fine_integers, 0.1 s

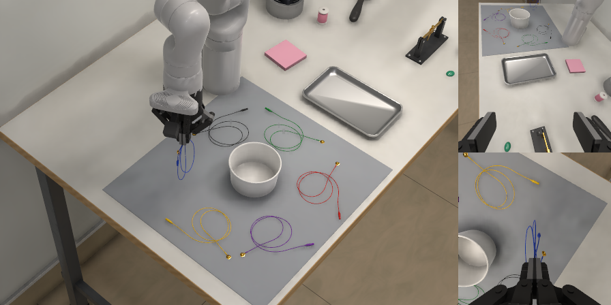R 198 -611 151, 1 -1 -100, -89 -45 0, 0. L 415 72 245, -28 -69 -66, -95 27 13, 85. Camera 900 -1356 1322, -39 50 -77, 76 65 3
19761,-61148,15094,26739,-16429,194,0,41538,7208,24510,14685,-18366,5138,8539

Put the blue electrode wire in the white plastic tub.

22651,-58677,18094,26756,-16428,26,0,41534,7204,24510,14690,-18367,5147,8540
